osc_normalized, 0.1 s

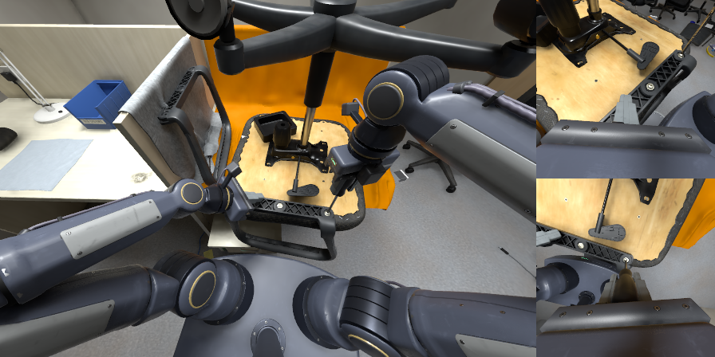R 285 -123 229, 1 0 -100, 39 -92 1, 27. L 295 77 109, 48 -57 -66, -77 -64 -1, 0. Base. Head 9 54. Camera 41 11 571, 58 9 -81, 15 -99 0

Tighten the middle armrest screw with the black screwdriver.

[0.000, 0.000, 0.000, -0.001, -0.003, -0.044, 1.00, 0.000, 0.000, 0.000, 0.000, 0.000, 0.000, 1.00, 0.000, 0.000, 0.000, 0.000, 0.000]
